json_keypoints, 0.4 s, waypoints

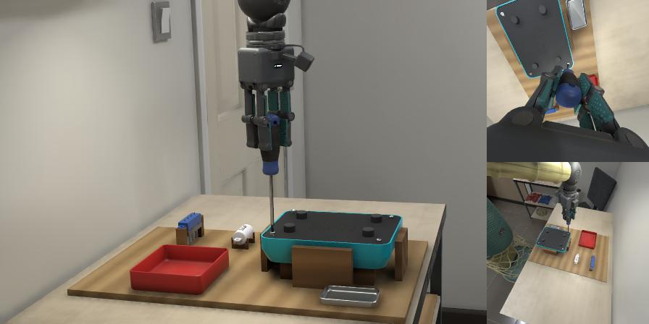R 686 101 1111, 0 0 -100, 58 81 0, 31. Base. Camera 395 1362 1339, 25 -95 -20, -97 -25 -4
{"arm": {"points": [685.7, 101.3, 1230.9, 671.0, 80.3, 1111.0, 700.7, 121.7, 1110.9]}, "base": [0.0, 0.0, 0.000]}

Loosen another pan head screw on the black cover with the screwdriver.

{"arm": {"points": [686.3, 100.6, 1228.9, 689.2, 91.5, 1108.9, 682.5, 110.4, 1109.0]}, "base": [0.2, 0.0, 0.000]}
